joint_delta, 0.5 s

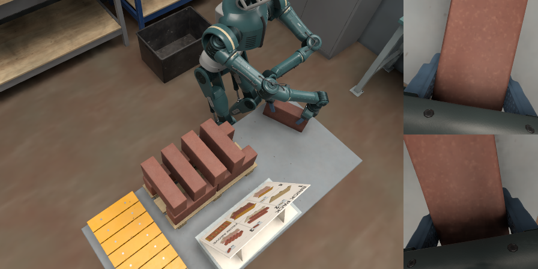R joints 72 -2 -94 43 -93 85 -145, 514 -7 84, -20 -4 -98, -18 98 0, 67. L joints 67 5 -107 104 -139 90 118, 363 -36 86, 42 8 -90, 19 -98 0, 67. Torso joints 391. Base. Camera 694 -1136 1536, -31 40 -86, 75 66 4

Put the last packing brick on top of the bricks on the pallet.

R505508502518502503509490 L505502508509508505500490 B500500500
